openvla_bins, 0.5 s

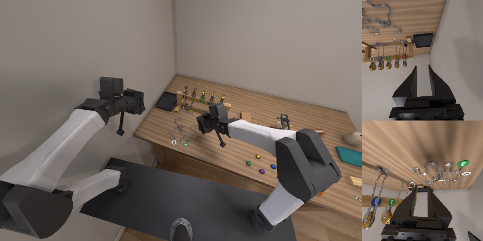R 124 48 719, -41 -4 91, -82 46 -34, 27. L -200 -59 603, 26 -26 93, -94 -28 19, 28. Camera 1497, 0 -59 -81

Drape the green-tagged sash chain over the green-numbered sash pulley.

111 142 176 130 125 125 92 128 128 128 128 128 128 97
